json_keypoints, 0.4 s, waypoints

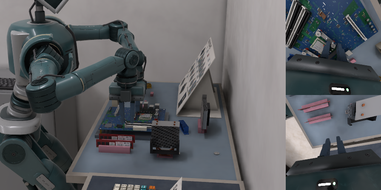R 303 -395 154, 0 0 -100, 96 -27 0, 21. L 388 -61 64, 0 0 -100, -21 98 0, 22. Base. Camera 101 -1721 708, 18 93 -33, 98 -19 0
{"right": {"points": [302.8, -395.1, 274.1, 283.5, -389.4, 154.1, 322.9, -400.5, 154.2]}, "left": {"points": [388.0, -61.3, 183.7, 383.6, -40.9, 63.7, 392.5, -82.1, 63.8]}, "base": [0.0, 0.0, 0.000]}

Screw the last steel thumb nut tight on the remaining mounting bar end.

{"right": {"points": [302.7, -395.1, 274.1, 283.4, -389.4, 154.0, 322.8, -400.5, 154.2]}, "left": {"points": [387.8, -61.6, 183.2, 369.1, -52.4, 63.1, 407.1, -70.9, 63.2]}, "base": [-0.1, -0.1, 0.000]}
